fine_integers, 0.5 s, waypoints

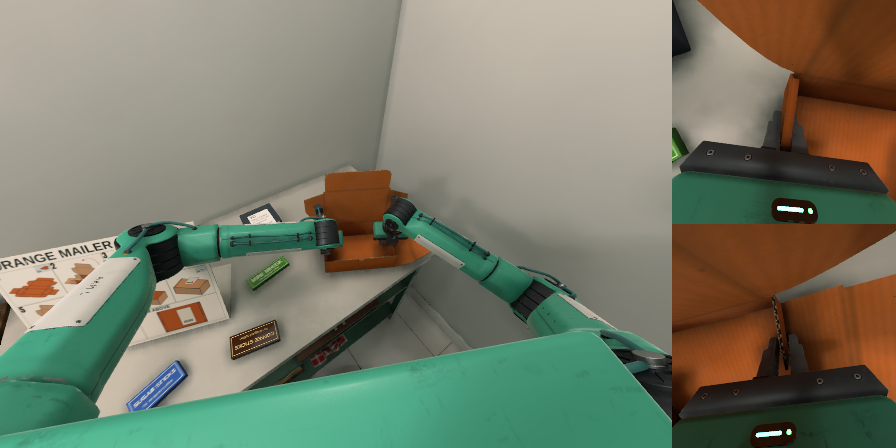R 586 -261 20, 26 -4 -96, -13 -99 0, 14. L 608 -44 25, 50 -2 -87, -7 -100 -2, 9. Base. Head -9 49. Camera 131 -13 673, 65 -10 -75, -15 -99 0
58579,-26075,1983,30872,-1955,4137,1440,60790,-4413,2546,-30297,1097,-8138,905,0,0,0,-1516,8484

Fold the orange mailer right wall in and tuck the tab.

58602,-27280,9798,31227,-1892,4440,1330,60796,-4281,1162,-30000,1010,-8100,0,0,2,2,-1518,8484
